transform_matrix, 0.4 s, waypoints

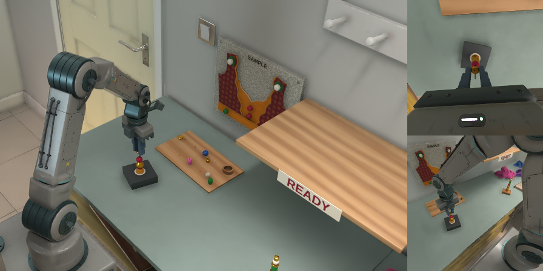R 465 152 991, 1 0 -100, 0 -100 0, 19. Base. Camera -308 -917 2101, 56 55 -62, 73 -68 4
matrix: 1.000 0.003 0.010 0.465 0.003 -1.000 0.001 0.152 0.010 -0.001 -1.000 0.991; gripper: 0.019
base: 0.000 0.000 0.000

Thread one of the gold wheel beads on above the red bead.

matrix: 1.000 0.003 0.012 0.466 0.003 -1.000 0.002 0.153 0.012 -0.002 -1.000 0.969; gripper: 0.000
